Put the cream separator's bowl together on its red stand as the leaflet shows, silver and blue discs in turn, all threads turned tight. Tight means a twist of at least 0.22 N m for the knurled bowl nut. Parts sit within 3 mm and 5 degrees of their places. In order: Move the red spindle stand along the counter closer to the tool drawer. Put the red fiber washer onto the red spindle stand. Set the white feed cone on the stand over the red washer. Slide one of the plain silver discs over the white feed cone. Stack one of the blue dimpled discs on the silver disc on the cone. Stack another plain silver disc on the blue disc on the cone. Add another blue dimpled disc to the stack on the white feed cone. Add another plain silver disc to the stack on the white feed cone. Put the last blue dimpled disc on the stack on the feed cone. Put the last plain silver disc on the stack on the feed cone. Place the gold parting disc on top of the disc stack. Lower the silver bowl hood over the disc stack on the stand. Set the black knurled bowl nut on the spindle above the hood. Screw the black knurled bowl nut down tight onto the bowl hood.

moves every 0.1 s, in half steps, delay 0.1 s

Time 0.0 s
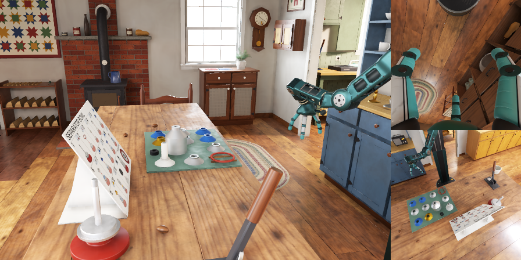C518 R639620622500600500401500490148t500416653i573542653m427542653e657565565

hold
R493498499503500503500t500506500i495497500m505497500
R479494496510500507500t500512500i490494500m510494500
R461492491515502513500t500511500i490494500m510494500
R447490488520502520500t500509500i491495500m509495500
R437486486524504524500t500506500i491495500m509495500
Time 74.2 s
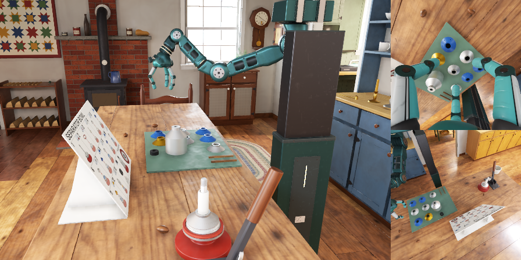C518 R463564632500600500594500533076t500454652i540523652m460523653e532547627

R477608488
R481610491
R483610492
R486606493501502502500
R491598495
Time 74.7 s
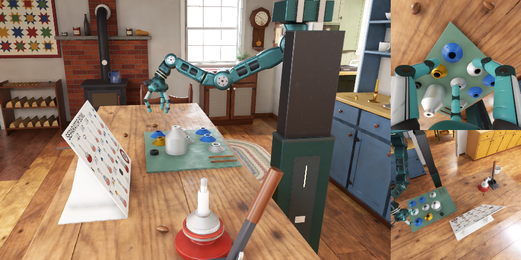C518 R457595628501600500594499534076t500454652i540523652m460523653e536555624

R495578498
R497556499499502503500
R500528500
hold
R500500500
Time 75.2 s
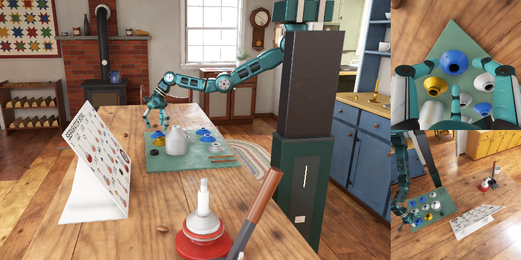C518 R456613627500600500595500532076t500454652i540523652m460523653e538558623

hold
hold
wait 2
R502512495
R503526488
R501534488
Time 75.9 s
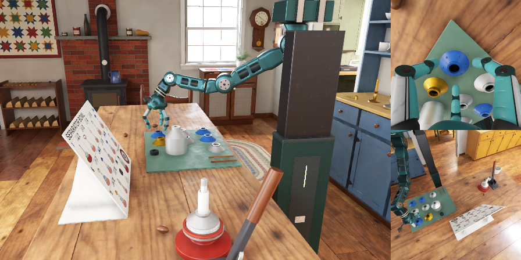C518 R455614627500600500595500532076t500454652i540523652m460523653e538559623

R500530496
R500518500500500500500
hold
hold
hold
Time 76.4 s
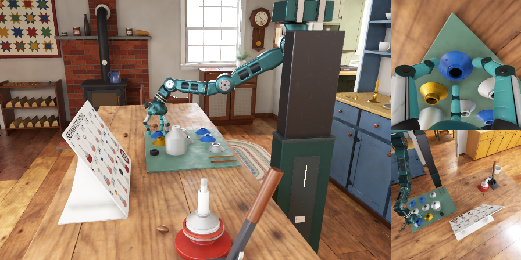C518 R456620625500600500595500532076t500454652i540523652m460523653e538559622

R500500500t500503500i498499501m503499500
Rt500508500i493496501m507496500
Rt500512500i490494500m511494500
Rt500512500i489494500m511494500
Rt500512500i489494500m511494500
Rt500512500i489494500m511494500
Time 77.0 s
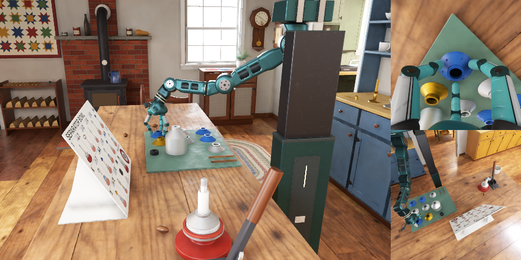C518 R456620625500600500595500532054t500465652i531518653m469518653e538559622

Rt500502499i497498499m504498499
Rt500505498i493496497m508495497
Rt500505498i493496497
Rt500505499
hold
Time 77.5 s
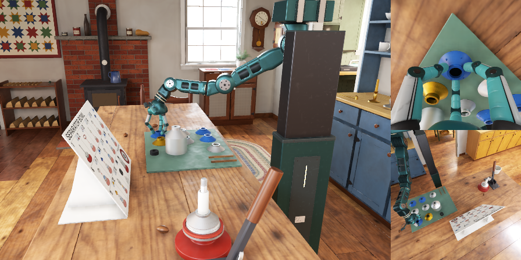C518 R456620625500600500595500532035t500475652i522513651m478513652e538559622

hold
R501484502500498500500
R502460504
R506434513t500504498i495497498m505497498
R510418524t500505498i494496497m506496497
R518410536m507496497
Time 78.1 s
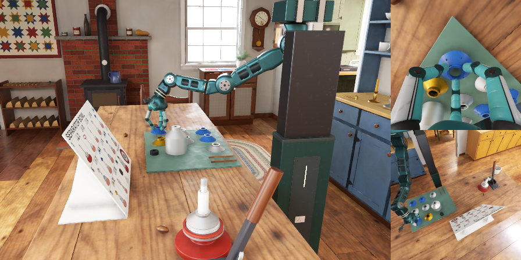C518 R456613626500600500595500533033t500475652i522512651m479512652e538560623

R523408547500502500500t500506498i492495497m508495497
R526412559499506498500t500507497i491495496m509495496
R529416566499508498500m510494496
R531422571499510498500
R534426572499510498500
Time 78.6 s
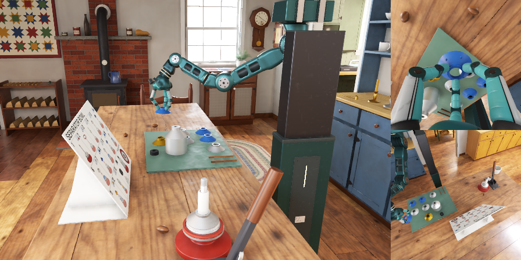C518 R462590639500600500596500529032t500476651i521512651m479512651e538558630

R536430576499512498500
R536436576502512499500t500505498i493496497m508495496
R531444571502512499500t500504499i494496498m507496497
R526456559499510498500i495497498m506496498
R515474535
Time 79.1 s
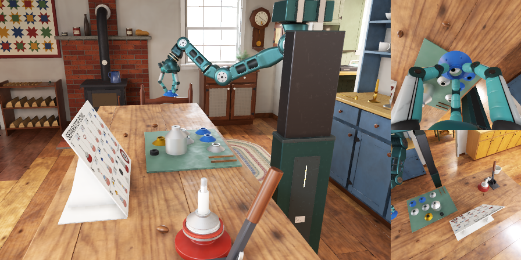C518 R471572659500600500598500519032t500476651i521512651m479512651e539552641

hold
R502498499502500499500
hold
hold
B499500500
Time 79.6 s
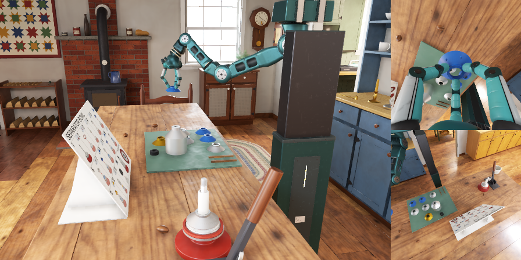C518 R473569663500600500599500517032t500475652i521512651m479512652e539550644

B493500502
R500500500 B481500507
B467500511
R501496487 B455499515
B445499519
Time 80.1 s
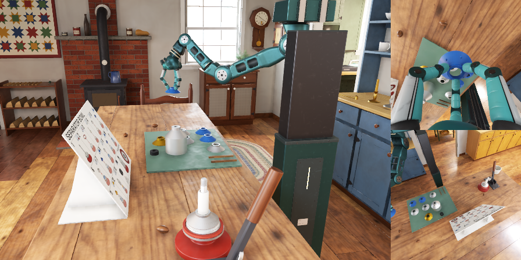C518 R473570656501600500598500518032t500475652i521512651m479512652e539550636

B438499521
B435499521
B437499522
B440499521
B447499518
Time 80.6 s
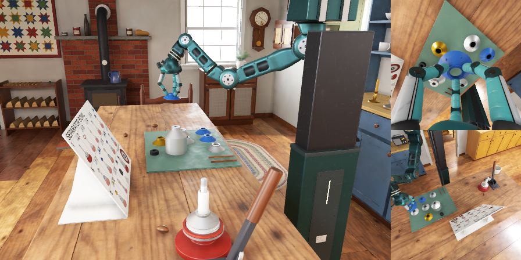C518 R475569612500600501597499526032t500475652i521512651m479512652e542550599

B457499515
B469500510
B483500505
B495500503
B501500508
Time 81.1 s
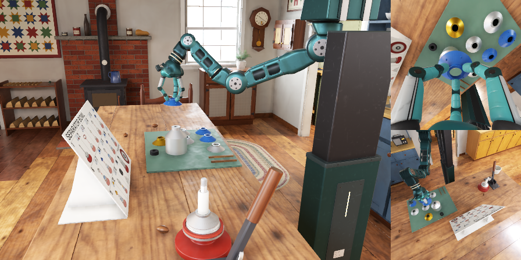C518 R478569585500600501595499530032t500475652i521512651m479512652e545550576

B501500517
B500500528
R500498489 B500500537
B500500545
B500500552
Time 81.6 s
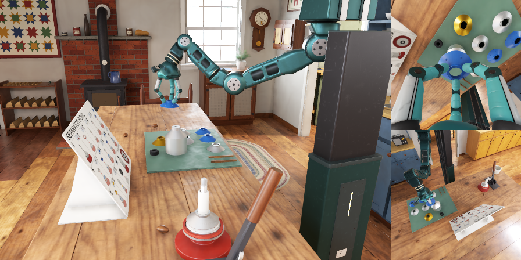C518 R474569575500600500593500537032t500475652i521512651m479512652e542550570

R499500503 B500500559
B500500565
B500500571
B500500576
R502498495 B500500580
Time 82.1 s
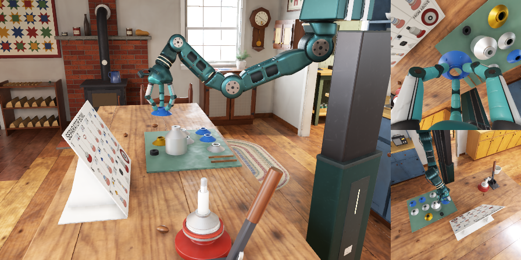C518 R469569541500600500582500557032t500475652i521512651m479512652e537550551

B500500582
B500500584
R501500502 B500500585
B500500585
B500500583
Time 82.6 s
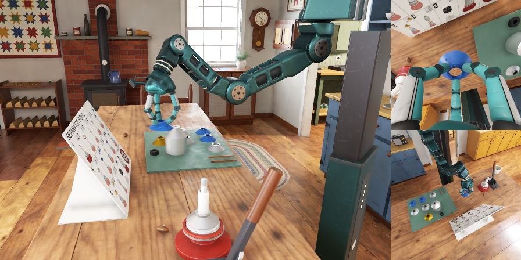C518 R475569493500600501562499579032t500475652i521512651m479512652e536550524

B500500580
B500500577
B500500572
B500500566
B500500561
